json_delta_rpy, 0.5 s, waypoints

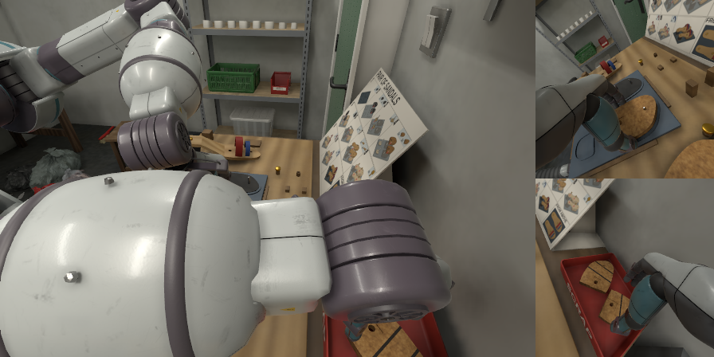R 1079 -189 83, 0 0 -100, 80 60 0, 93, tips 21 1 153, 30 114 155, 5 115 154. L 741 25 48, 4 1 -100, 3 -100 -1, 77, tips 20 -8 153, 29 -106 155, 6 -105 154. Base. Camera 949 -414 463, -15 79 -59, 98 19 0

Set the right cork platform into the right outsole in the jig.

{"right": {"position": {"x": -57.3, "y": 17.4, "z": -2.6}, "rotation": {"roll": 0.2, "pitch": -0.2, "yaw": 15.5}, "thumb": {"thumb_x": 0.1, "thumb_y": -0.4, "thumb_z": 0.1}, "index": {"index_x": 0.0, "index_y": 1.0, "index_z": 0.0}, "middle": {"middle_x": 0.2, "middle_y": 0.5, "middle_z": 0.0}}, "left": {"position": {"x": -0.1, "y": 0.0, "z": -1.0}, "rotation": {"roll": 0.0, "pitch": 0.1, "yaw": 0.0}, "grip": 0.66, "thumb": {"thumb_x": 0.2, "thumb_y": 1.6, "thumb_z": -0.1}, "index": {"index_x": 0.4, "index_y": -1.1, "index_z": 0.0}, "middle": {"middle_x": -0.2, "middle_y": -1.1, "middle_z": 0.0}}, "base": {"forward": 0.1, "left": 0.0, "turn_left": 0.0}}
